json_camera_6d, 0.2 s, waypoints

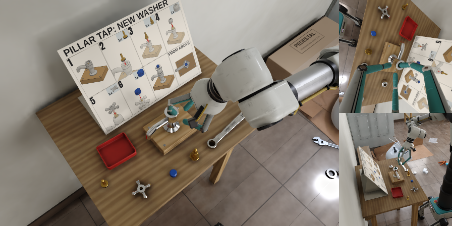R 36 2 748, -33 25 91, -41 -91 10, 28, tips 0 -20 200, 18 10 200, -18 10 200. Base. Camera 1633, 0 -53 -85
{"arm": {"position": [0.036, 0.002, 0.748], "rotation": [-0.854, 0.336, -0.397, -0.405, -0.909, 0.101], "gripper": 0.028, "thumb": [0.000, -0.020, 0.200], "index": [0.018, 0.010, 0.200], "middle": [-0.018, 0.010, 0.200]}, "base": [0.000, 0.000, 0.000]}

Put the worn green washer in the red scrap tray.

{"arm": {"position": [0.027, -0.015, 0.750], "rotation": [-0.926, -0.097, -0.364, 0.017, -0.976, 0.217], "gripper": 0.028, "thumb": [0.000, -0.020, 0.200], "index": [0.018, 0.010, 0.200], "middle": [-0.017, 0.009, 0.200]}, "base": [0.000, 0.000, 0.000]}
